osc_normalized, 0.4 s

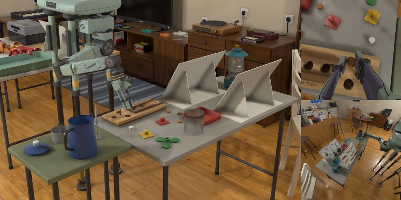R 734 -220 88, 40 7 -91, 18 -98 0, 23. Base. Camera 2292 -1525 920, -68 64 -37, 69 73 0

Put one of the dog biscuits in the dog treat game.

[-0.011, -0.022, -0.106, -0.005, 0.001, -0.048, 0.72, 0.000, 0.000, 0.000]
